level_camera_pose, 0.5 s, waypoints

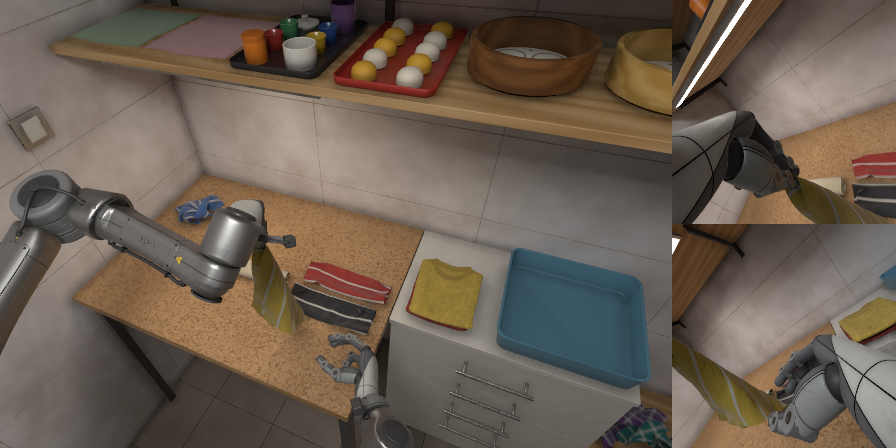R -60 816 450, -80 25 54, 56 0 83, 32, tips 15 27 134, 26 75 135, 7 75 135, -11 44 71. L -195 613 598, -8 97 24, 11 25 -96, 0, tips 17 -43 136, 27 -52 135, 8 -51 135, -11 -47 60. Base. Camera 1806, -4 69 72, 100 5 0
R485704363420525554556500583032t500500500i500500500m500500500r500500500 L451653400492597524511525404000t500500500i500500500m500500500r500500500 B500500500

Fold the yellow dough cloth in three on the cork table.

Rt500501500i500499500r500499500 L451653399499597525486525404000t503477492i496509496m497508495
